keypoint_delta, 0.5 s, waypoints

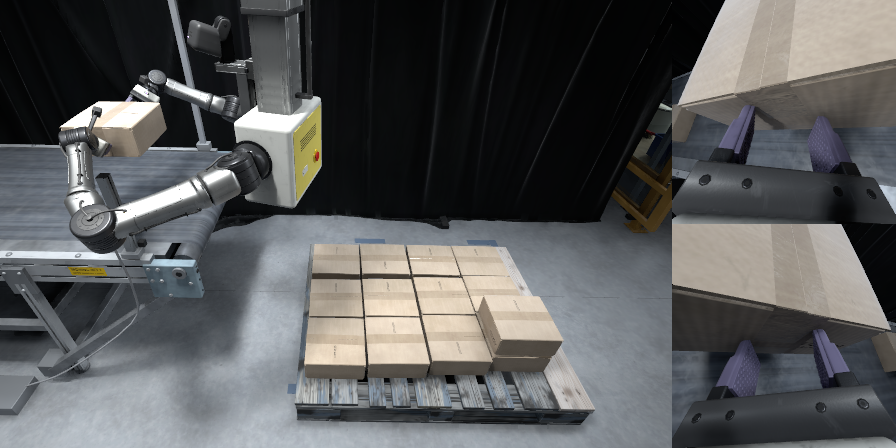R -789 541 1445, -31 44 -85, -82 -57 1, 60. L -791 541 1156, -29 43 85, 82 57 -1, 60. Base. Camera 1621, 1 60 80, 100 -2 0

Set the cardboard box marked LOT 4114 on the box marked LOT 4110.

R498499483498496499506500499 L501500513498495501505500501 B361463500
